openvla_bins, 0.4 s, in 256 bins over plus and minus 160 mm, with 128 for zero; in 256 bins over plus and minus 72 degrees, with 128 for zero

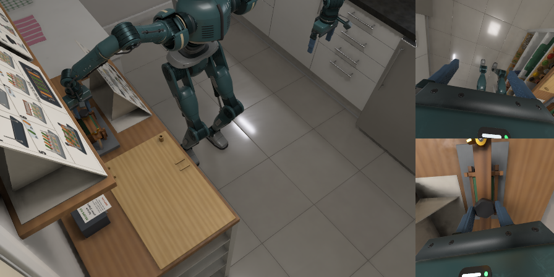R -548 -115 1603, -1 58 81, -71 57 -42, 45. L 474 -402 1544, -1 59 81, -76 52 -39, 110. Base. Camera 1403, 1 -59 -81

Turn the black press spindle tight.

128 128 128 128 147 155 86 128 128 128 128 128 128 255 128 128 128
